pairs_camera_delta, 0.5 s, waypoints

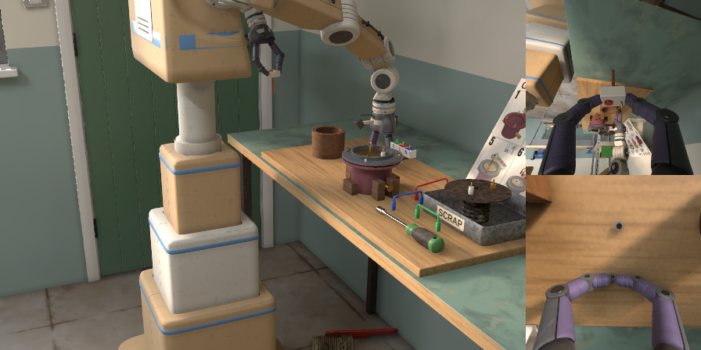R 324 -31 1758, 1 94 33, -36 -31 88, 4, tips 0 -12 130, 0 9 131. L 30 -332 2029, 30 95 -7, 80 -21 56, 31, tips 0 24 146, 0 -23 146. Base. Camera 591, -1 -94 -34

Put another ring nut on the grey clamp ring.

R: position x=-5 y=-100 z=-46 rotation rx=+0.4 ry=-1.4 rz=-0.5 grip=-4 thumb thumb_x=+0 thumb_y=+4 thumb_z=-3 index index_x=+0 index_y=-7 index_z=-4 | L: position x=+0 y=+0 z=+0 grip=-15 thumb thumb_x=+0 thumb_y=-12 thumb_z=-4 index index_x=+0 index_y=+16 index_z=-6 | base forward=+0 left=+0 turn_left=+0.0
